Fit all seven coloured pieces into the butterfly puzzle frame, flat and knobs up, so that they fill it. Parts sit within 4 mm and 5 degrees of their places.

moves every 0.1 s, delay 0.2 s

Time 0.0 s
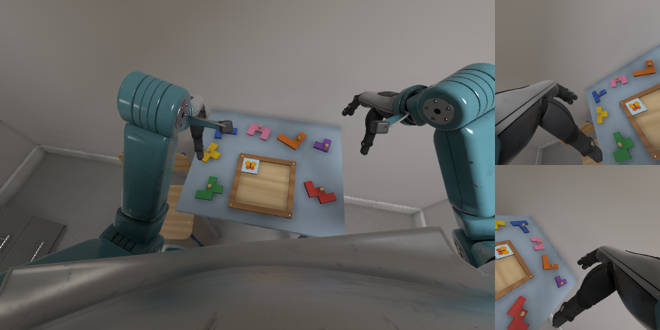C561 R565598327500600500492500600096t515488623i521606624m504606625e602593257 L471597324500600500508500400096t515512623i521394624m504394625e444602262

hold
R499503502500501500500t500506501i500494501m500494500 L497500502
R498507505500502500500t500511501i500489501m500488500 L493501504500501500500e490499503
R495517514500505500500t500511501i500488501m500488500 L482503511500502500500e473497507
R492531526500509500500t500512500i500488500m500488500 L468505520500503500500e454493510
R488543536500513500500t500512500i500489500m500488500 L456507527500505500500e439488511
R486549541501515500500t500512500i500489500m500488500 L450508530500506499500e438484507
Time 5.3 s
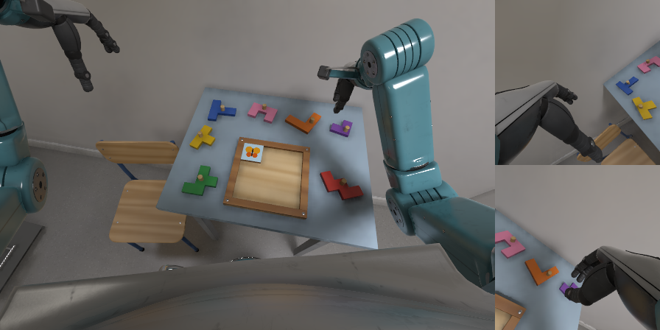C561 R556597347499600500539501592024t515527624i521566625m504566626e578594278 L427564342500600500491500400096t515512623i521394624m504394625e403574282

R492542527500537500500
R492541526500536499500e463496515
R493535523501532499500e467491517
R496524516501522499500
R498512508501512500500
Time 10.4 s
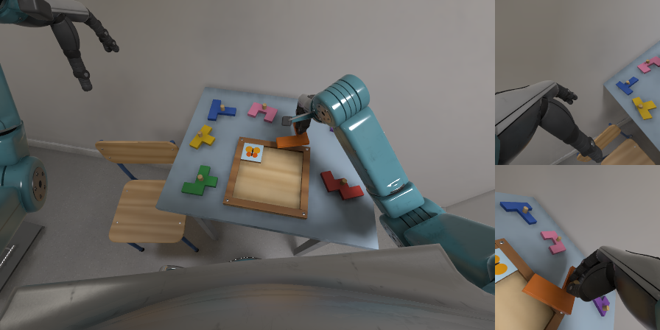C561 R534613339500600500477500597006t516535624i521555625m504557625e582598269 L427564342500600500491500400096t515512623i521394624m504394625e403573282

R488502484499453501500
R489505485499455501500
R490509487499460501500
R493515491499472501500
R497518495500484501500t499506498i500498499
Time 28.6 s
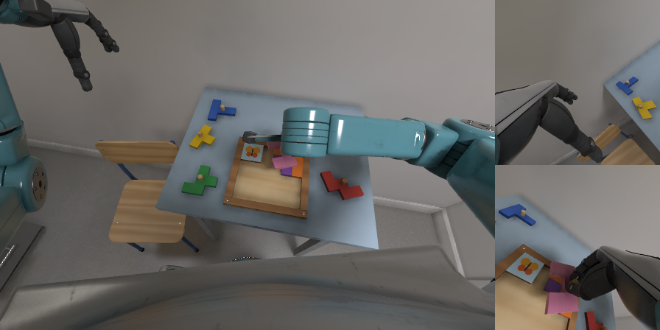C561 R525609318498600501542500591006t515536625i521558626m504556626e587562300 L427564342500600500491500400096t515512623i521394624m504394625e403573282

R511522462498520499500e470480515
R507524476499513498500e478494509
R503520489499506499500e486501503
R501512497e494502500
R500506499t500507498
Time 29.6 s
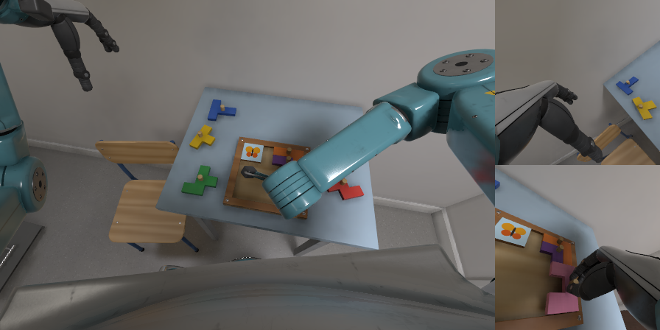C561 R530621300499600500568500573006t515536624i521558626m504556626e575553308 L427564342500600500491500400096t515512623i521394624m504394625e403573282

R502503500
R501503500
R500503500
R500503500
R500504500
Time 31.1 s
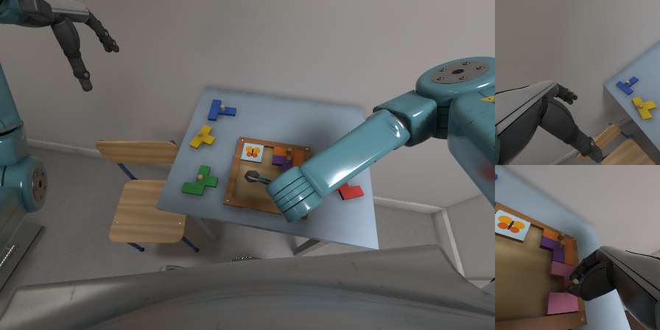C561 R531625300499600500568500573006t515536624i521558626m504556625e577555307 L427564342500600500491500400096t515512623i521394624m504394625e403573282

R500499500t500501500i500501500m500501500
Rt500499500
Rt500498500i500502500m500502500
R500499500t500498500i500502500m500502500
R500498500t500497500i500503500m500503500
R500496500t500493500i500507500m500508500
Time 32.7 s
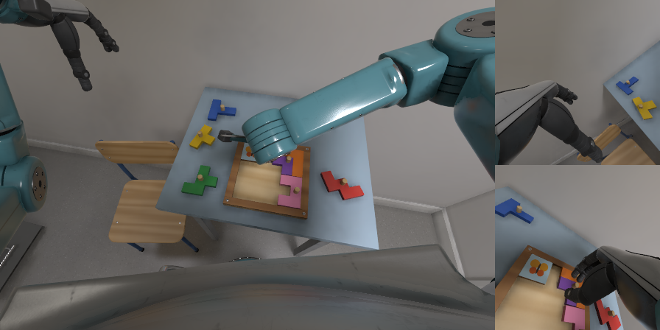C561 R511612329501600499543501590024t515527625i521566626m504566625e570540311 L427564342500600500491500400096t515512623i521394624m504394625e403573282

R464507551501484501500e477502502
R465514551501484501500e474508501
R464518551501484501500
R464515551501483500500
R465511549501484501500
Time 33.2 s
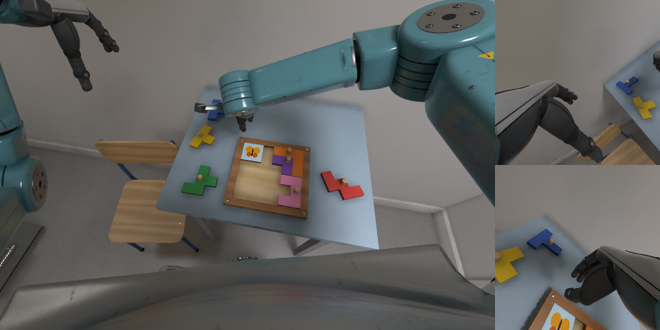C561 R494617354500600499518501598024t515527625i521566626m504566625e556542312 L427564342500600500491500400096t515512623i521394624m504394625e403573282

R469506544501486501500
R473503538501488501500e461520488
R481501527501492501500e468518487
R491503515501495500500e479512490
R497502506
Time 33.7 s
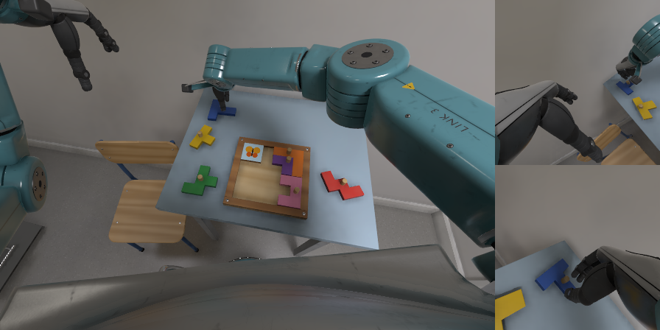C561 R479619375500600498494502600024t515527625i521566626m504566625e536551307 L427564342500600500491500400096t515512623i521394624m504394625e404573282

R499502502
hold
hold
R500503500
R501507500
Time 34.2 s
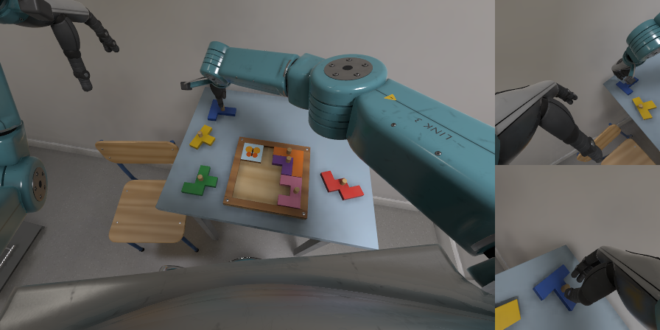C561 R478620377500600500492500600024t515527625i521566626m504566625e533552305 L427564342500600500491500400096t515512623i521394624m504394625e403573282

R501513500e496512495
R500518500t500504500i500496500m500497500
R500516500t500506500i500494500m500495500
R499509500t500506500i500494500m500495500
R500504500t500506500i500493500m500494500
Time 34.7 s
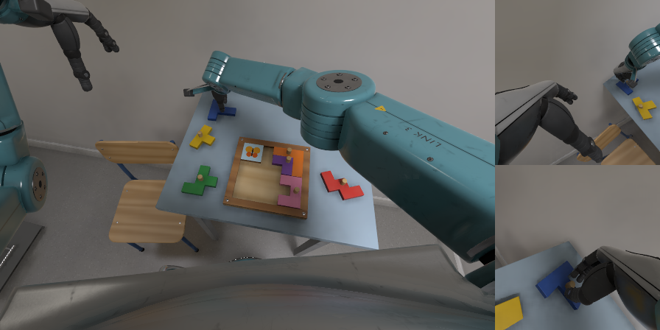C561 R478626377500600499492501600019t515530625i521563626m504564626e530557303 L427564342500600500491500400096t515512623i521394624m504394625e403573282

Rt500505500i500493500m500494500
Rt500505500i500493500m500494500
Rt500500499i500498499m500494499
Rt500503499i500497498m500499499
Rt500508498i500493498m500499499
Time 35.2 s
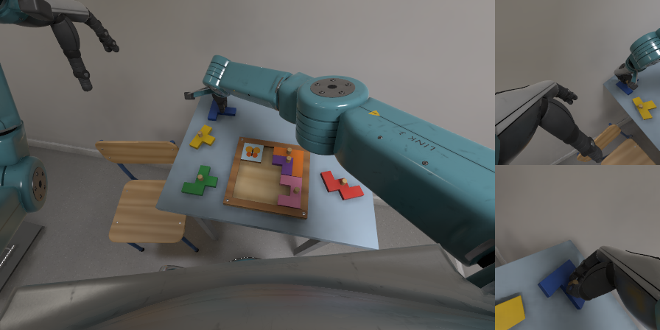C561 R478627377500600500492500600008t515533625i521556626m504555626e529558302 L427564342500600500491500400096t515512623i521394624m504394625e403573282

Rt501511497
Rt501508498
Rm500498499
Rm500497499
hold
R500496500
R500490500i499494498
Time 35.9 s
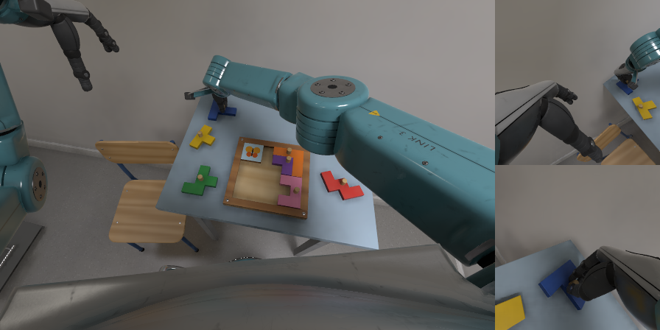C561 R478627377500600500492500600006t515535625i522555627m504556626e529558302 L427564342500600500491500400096t515512623i521394624m504394625e403573282

R501477499500499500500t501508498
R503467497500497500500
R508467489500490500500
R514472480500483500500t501509498e555492514
R522480470500474500500e567496509
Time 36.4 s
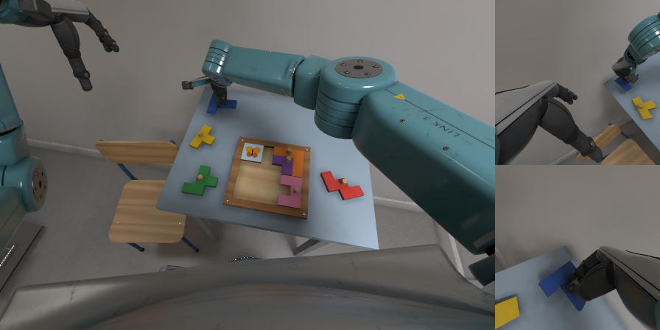C561 R480615375500600500485500599006t515535625i521555627m504556626e542552308 L427564342500600500491500400096t515512623i521394624m504394625e404573282

R530490459499464500500i499493497e574496503
R535497451498458500500e575495495
R537499448498455500500e569494488
R537501447499454500500e560493484
R537503447499454500500
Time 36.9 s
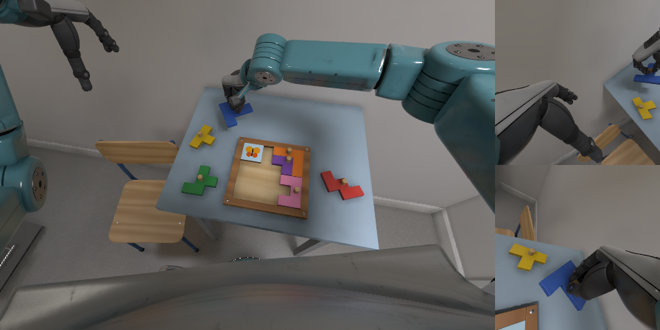C561 R495609353501600500428500569006t515535625i521555626m504556626e579549308 L427564342500600500491500400096t515512623i521394624m504394625e403573282

R535507449499456500500
R531514454498460500500
R524520465498469500500
R514523479499481501500
R507520490499491500500
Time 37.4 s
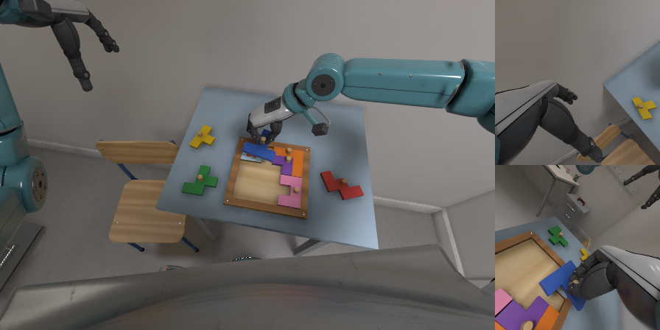C561 R513616327500600501400500500006t515535625i521555626m504556626e598550298 L427564342500600500491500400096t515512623i521394624m504394625e403573282

R503513497
R500506500499499500500
hold
hold
hold
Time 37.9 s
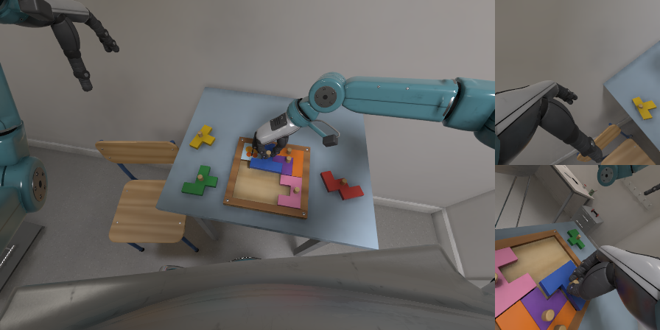C561 R514621326500600500400500494006t515535625i521555626m504556626e598554297 L427564342500600500491500400096t515512623i521394624m504394625e403573282

R500501500500499500500
R500502499500496500500
R500502499500496500500
R499503499
R500504500
R500504500
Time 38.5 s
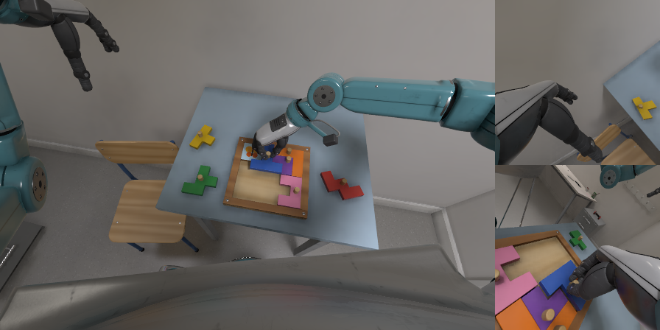C561 R514622325500600499400500490006t515535625i521555626m504556626e598555298 L427564342500600500491500400096t515512623i521394624m504394625e403573282

R500503500
R500503500
R500504500
R501504501
R502503502
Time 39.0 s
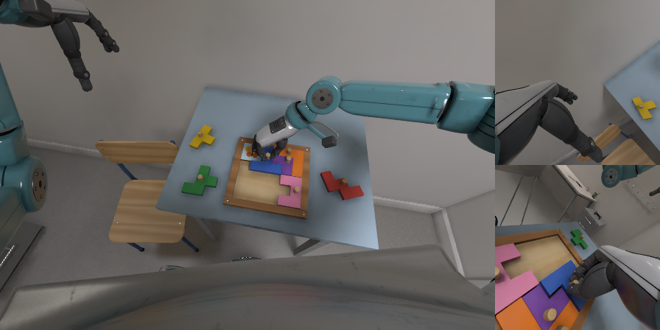C561 R514624325500600499400500490006t515535625i521555626m504556626e597556297 L427564342500600500491500400096t515512623i521394624m504394625e403573282

R502503503
R502503502
hold
Rm501496498
hold
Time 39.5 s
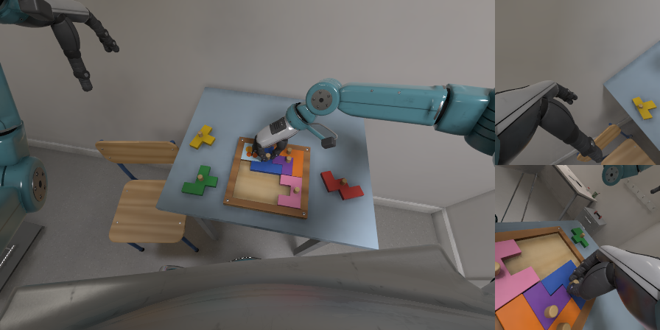C561 R514625326500600499400500490005t515536625i521556626m504557626e597557297 L427564342500600500491500400096t515512623i521394624m504394625e404573282

hold
R501500500t501504499i500496499m500498499
Rt499500500i500499500m499500500
Rt500499500i500501500m500501500
Rt500498500i500501500m500501500
R500499500t500498500i500502500m500502500
R500498500t500497500i499502500m500503500
R500495500t500493499i499510498m500508499
R499492501i499511498m500508499
R494482503500501500500i500508499m500505500e498488505
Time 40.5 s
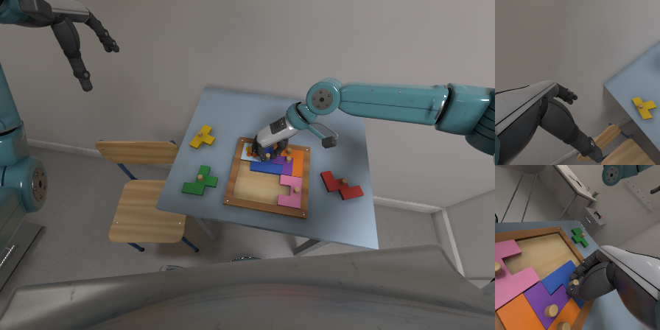C561 R514624326500600500400500491015t515531625i521561626m504562626e597556297 L427564342500600500491500400096t515512623i521394624m504394625e403573282

R485474506500502500500i501502500
R469478513500503500500i501498500
R455488519500505500500
R446501523500506500500i500499500
R442511525500506500500e441507517
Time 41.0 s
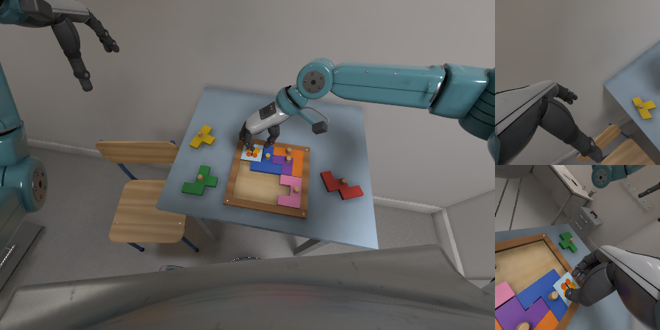C561 R502615332500600499400500495025t515527624i521567625m504567626e588552304 L427564342500600500491500400096t515512623i521394624m504394625e403573282

R440513525501506500500
R441510525501506500500
R445507523501506500500
R452503521501505501500
R468501514501503501500
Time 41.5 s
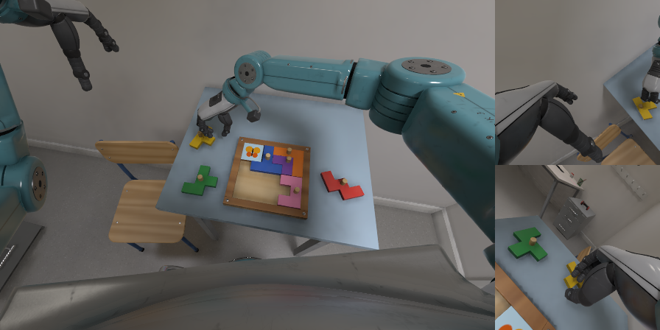C561 R469619346501600499400501507025t515527624i521567625m504567626e554556309 L427564342500600500491500400096t515512623i521394624m504394625e404573282

R484501507501502500500
R494501504
R498500502
hold
hold
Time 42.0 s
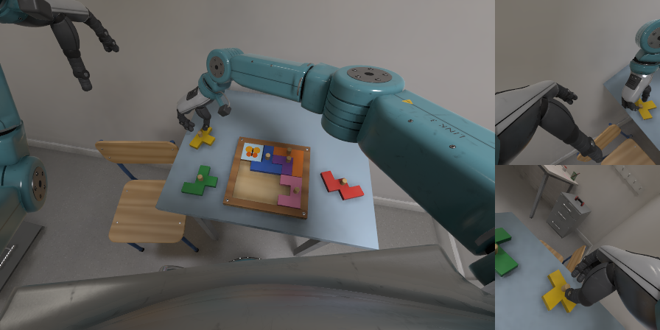C561 R462620349500600499400500509025t515527624i521567625m504567626e541557307 L427564342500600500491500400096t515512623i521394624m504394625e403573282

R500503500
R500507500
R500513500
R500518501t500502500i500498500m500496499
R500515501t500504500i500496500m500494499
R500509500i500496500
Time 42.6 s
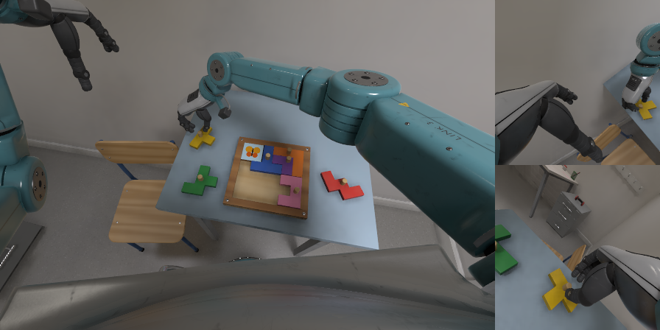C561 R462624349500600499400500509025t515527624i521567625m504567626e539559305 L427564342500600500491500400096t515512623i521394624m504394625e403573282

R500504500t500504500i500496500m500495500
Rt500503500i500496500m500496500
Rt500503500i500496500m500496500
Rt500504500i500496500m500495500
Rt500504500i500495500
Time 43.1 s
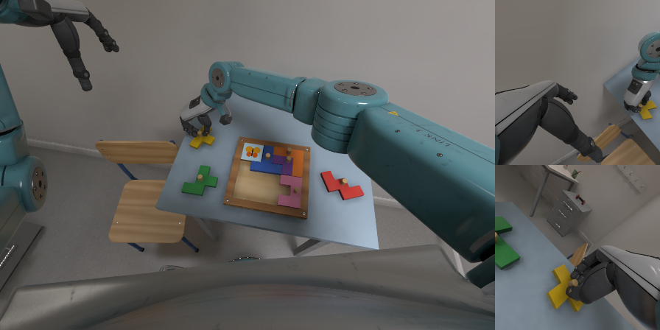C561 R462627349500600499400500509012t515532624i521560625m504559625e537561304 L427564342500600500491500400096t515512623i521394624m504394625e403573282

Rt500499500i500499500m500495500
Ri500501500m500495500
Rt500504499i500497499m501500500
Rt501508498i500495498m501500499
Rt500506499i500496499m500501499
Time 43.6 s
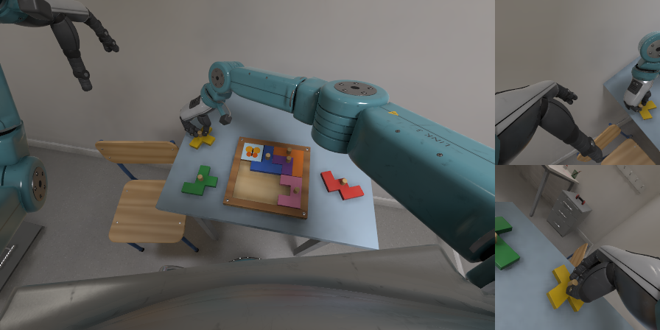C561 R462627349500600500400500509008t515532624i521559626m504552625e537561304 L427564342500600500491500400096t515512623i521394624m504394625e403573282

Rm500499499
R500496500t501504499i499496499
R500490500
R501478499e512485508
R503468496500499500500
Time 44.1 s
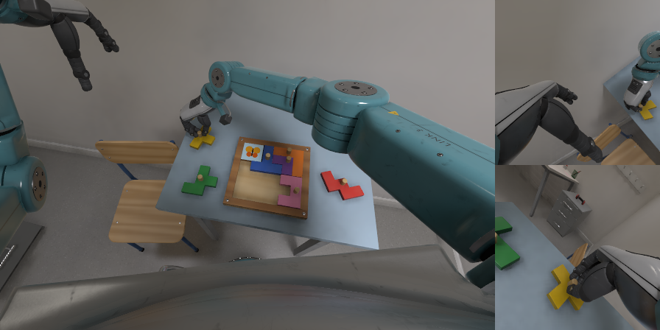C561 R462626349500600500400500509007t515534624i521558626m504554625e538560305 L427564342500600500491500400096t515512623i521394624m504394625e403573282

R512467488500497500500
R522472478500495500500t501506499i500495499
R534483467500492500500
R542493458499490500500t501507498i500494498e557493502
R545500454499489500500m500499500e556495497
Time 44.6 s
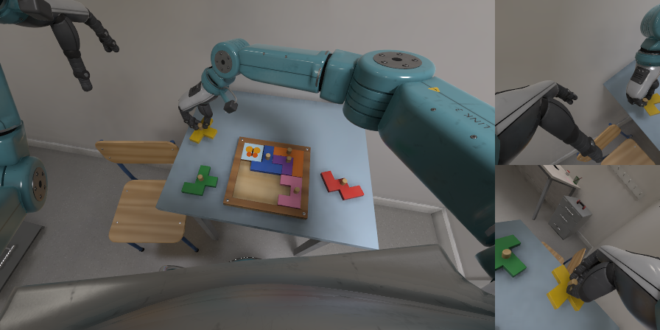C561 R469611343500600501400500504006t515534624i521558626m504554625e558551310 L427564342500600500491500400096t515512623i521394624m504394625e404573282

R544503455499489500500e551498492
R540509458499490500500i499494498e544503489
R535515464499491500500e535507488
R523520476499494500500e520509491
R512521488499497499500e508510494
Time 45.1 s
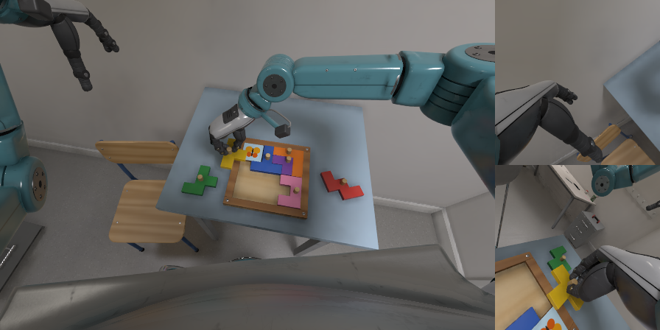C561 R493614318500600501401500484006t515535624i521558626m504553625e584551306 L427564342500600500491500400096t515512623i521394624m504394625e403573282

R505515495499498499500
R501509499
hold
R500501500
hold
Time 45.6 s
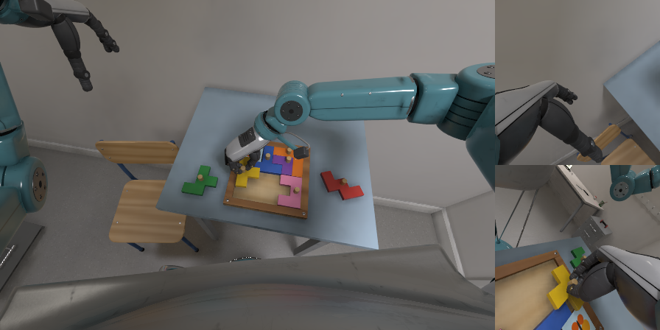C561 R496621314500600500402500481006t515535624i521558626m504553625e586554304 L427564342500600500491500400096t515512623i521394624m504394625e403573282

hold
R500500500500501500500
R500501500500503500500
R499502500500505500500
R499504500500504500500
R500505500500502500500
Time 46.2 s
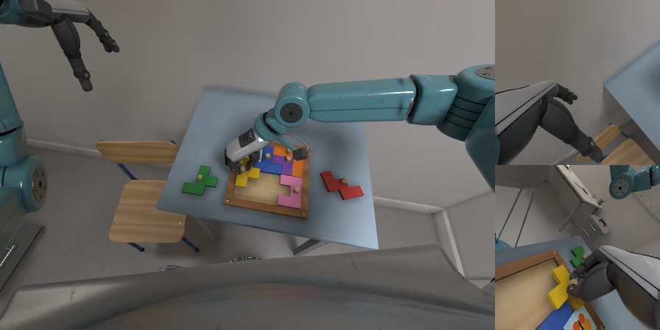C561 R496621314500600500401500485006t515535624i521558626m504553625e586554304 L427564342500600500491500400096t515512623i521394624m504394625e403573282

R501505500
R500505500
R500505501
R499504502
R499504503
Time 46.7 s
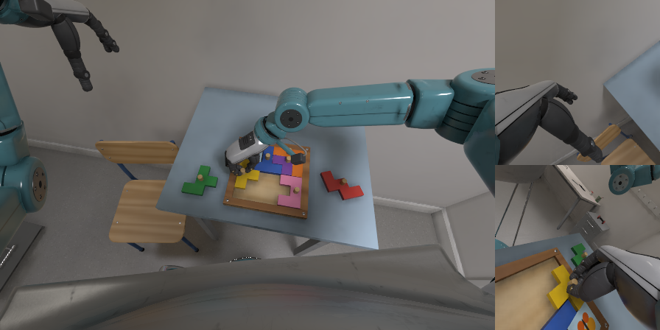C561 R496624314500600500401500486006t515535624i521558626m504553625e586556303 L427564342500600500491500400096t515512623i521394624m504394625e403573282

R499503503
hold
hold
Rt501505499i499495498
R499500500t500502500i500498500
Rt500499500i500501500m500501500
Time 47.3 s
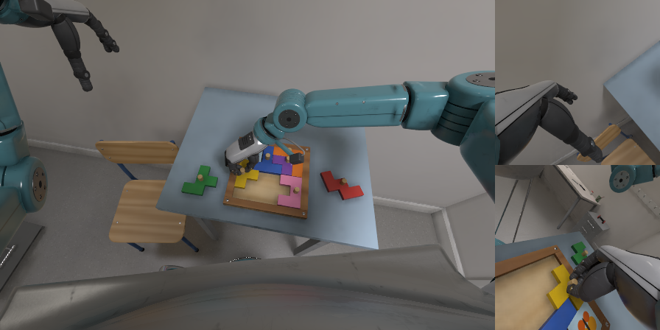C561 R495625315500600500401500486006t515535624i521558626m504553625e585557303 L427564342500600500491500400096t515512623i521394624m504394625e403573282

Rt500499500i500502500m500502500
R500499500t500499500i500502500m500503500
R500498500t500498500i500503500m500503500
R500496500t500495499i500506499m500507500
R499492500t500493500i500507500m500510501
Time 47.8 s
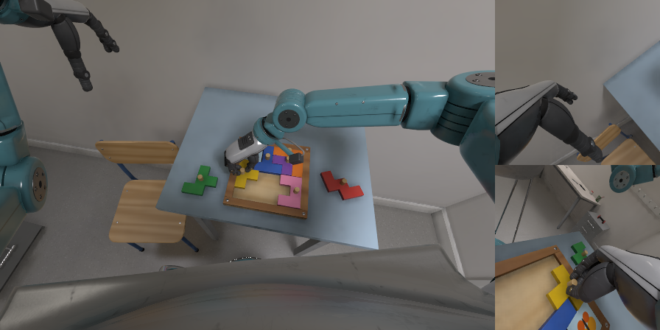C561 R495625315500600500401500486011t515532625i521560626m504556625e585556303 L427564342500600500491500400096t515512623i521394624m504394625e403573282

R493484499t500496500i500505500
R484478498500501500500m500505500
R467484495500502500500e474491511
R452494493500503500500e458497512
R446504492500503500500e451504509
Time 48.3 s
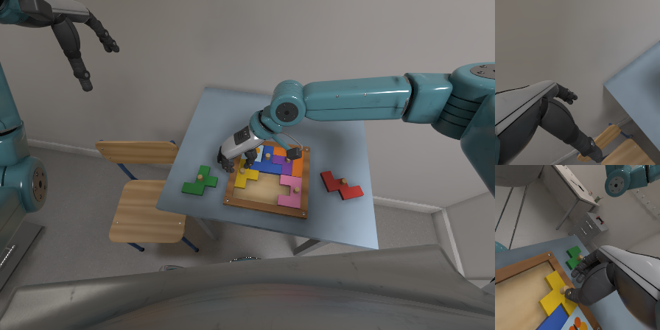C561 R488617314500600500401500488025t515527625i521566626m504566625e580553307 L427564342500600500491500400096t515512623i521394624m504394625e403573282

R451509492500503500500
R466508494
R482504496
hold
R499500500
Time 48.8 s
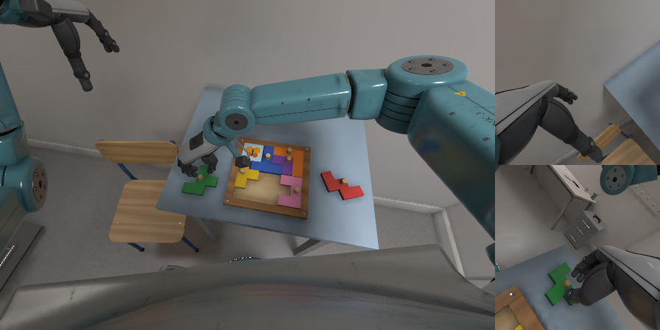C561 R467620311501600499400501492025t515527625i521567626m504566625e560555309 L427564342500600500491500400096t515512623i521394624m504394625e404573282

hold
hold
R500503500
R500507500
R500514500
R500518500t500504500i500497500m500498500
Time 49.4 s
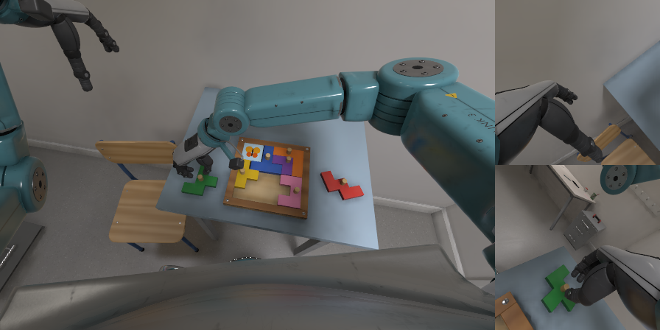C561 R466621311500600500400500492025t515527625i521567626m504566625e559556309 L427564342500600500491500400096t515512623i521394624m504394625e403573282

R500515500t500507500i500494500m500496500
R500509500m500496500
R500504501t500505500i500494500m500496500
Rt500505500i500494500m500496500
R500500500t500505500i500494500m500496500
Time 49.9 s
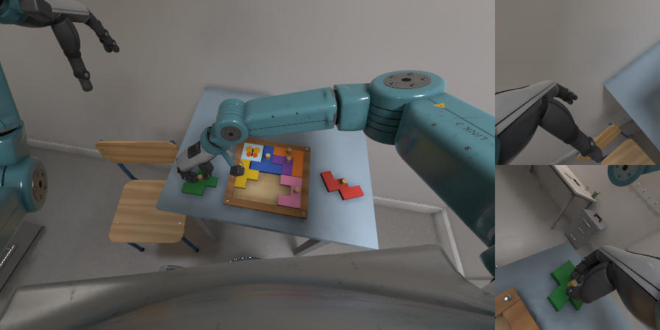C561 R466627311500600500400500491013t515533625i521560626m504562625e559560308 L427564342500600500491500400096t515512623i521394624m504394625e403573282

Rt500500499i500499499m500495500
Rt500500499m500495500
Rm500495500
Rt501502500i499499500m500501500
Rt501507498i499496499m500501499
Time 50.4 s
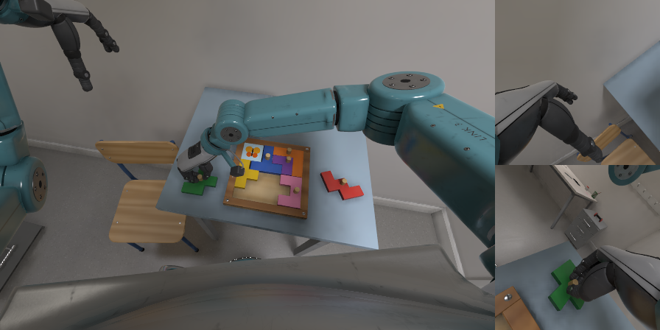C561 R466627311500600500400500492009t515533624i522558625m504555625e559560307 L427564342500600500491500400096t515512623i521394624m504394625e403573282

Rt501509498i499495499m500500499
Rt500506498
R500499500t500504499i500496499
R500496500
R500490500
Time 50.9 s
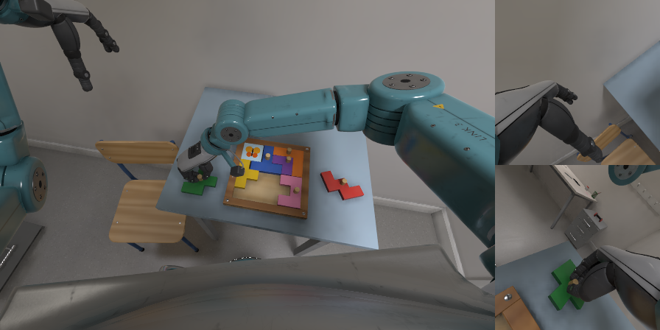C561 R466627311500600500400500492007t515535624i521558626m504556625e559560308 L427564342500600500491500400096t515512623i521394624m504394625e403573282

R502478500
R506468499e510479506
R519467497
R534472495
R549483493
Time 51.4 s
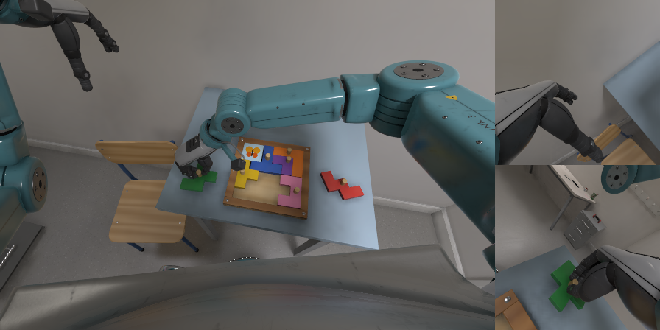C561 R470615311500600500400500492007t514535624i521558626m504556625e564553310 L427564342500600500491500400096t515512623i521394624m504394625e404573282

R559493491t501505499
R564500490t501506498i500495498m500498499e561493482
R563503490e559493476
R558509491e553498472
R550516492e543501472
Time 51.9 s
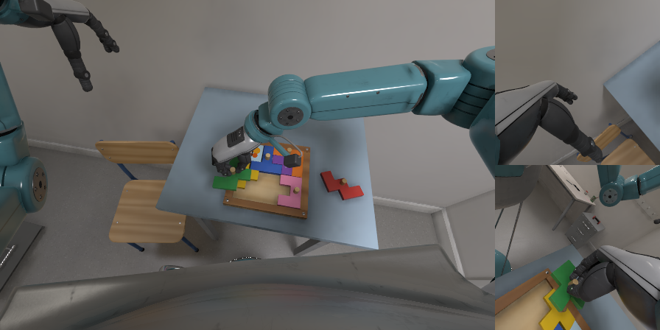C561 R500611306500600501400500492007t515535624i521557625m504556625e594548302 L427564342500600500491500400096t515512623i521394624m504394625e403573282

R534521494e527504480
R518521497t500505499i499496499e511506490
R507515499t500504499i499497499m500499500
R502508500
R500504500
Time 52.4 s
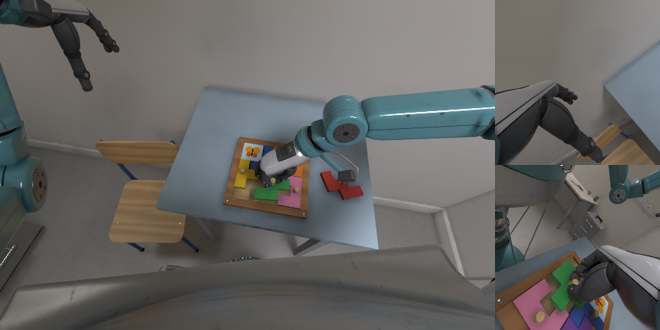C561 R516619303500600500400500492007t514535624i521557625m504556625e606550292 L427564342500600500491500400096t515512623i521394624m504394625e403573282

hold
hold
hold
R500500500500502500500
R500500500500504500500
R500500500500505500500
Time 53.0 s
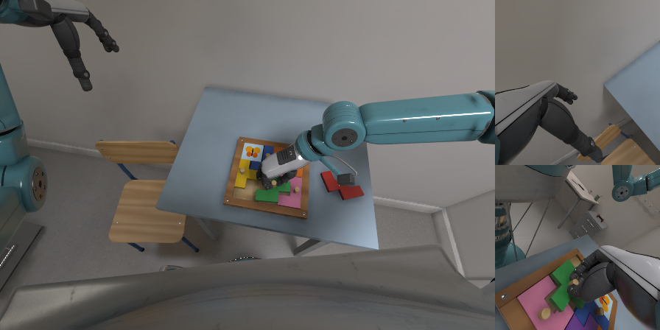C561 R516621303500600500400500493007t514535624i521558625m504556625e606551292 L427564342500600500491500400096t515512623i521394624m504394625e403573282

R500501500500506500500
R500502499
R500503499500502500500
R500503500
R500503500
